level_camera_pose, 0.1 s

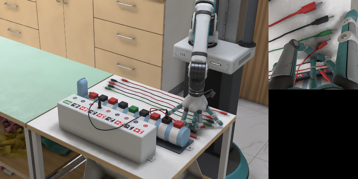R 257 997 1585, 0 100 0, -31 0 -95, 19, tips 0 -17 132, 110 -35 132, 10 14 133, -10 14 132, -113 -37 129. Base. Camera 1006, 1 46 89, 100 -1 0
R564749646500600500469500405019t500500500i500500500m500500500r500500500l500500500 B500500500

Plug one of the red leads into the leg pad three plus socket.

R564751646500600500469500405018i504499496m500501500l500499500
